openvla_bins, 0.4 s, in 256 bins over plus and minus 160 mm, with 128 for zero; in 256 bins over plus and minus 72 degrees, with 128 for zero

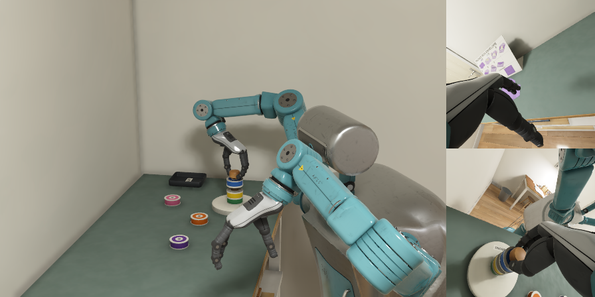R 39 78 1994, 1 95 30, 80 17 -58, 27, tips 15 26 124, 21 67 125, 4 68 125. L 45 216 1241, 1 96 29, 96 -9 27, 96, tips 15 12 123, 21 -106 124, 4 -106 125. Base. Camera 773, -1 -96 -29

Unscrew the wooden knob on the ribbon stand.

128 128 128 128 132 130 33 129 118 131 129 133 130 128 131 129 128 128 128 128 128 128 255 128 128 128 128 128 128 128 128 128 128 128 128
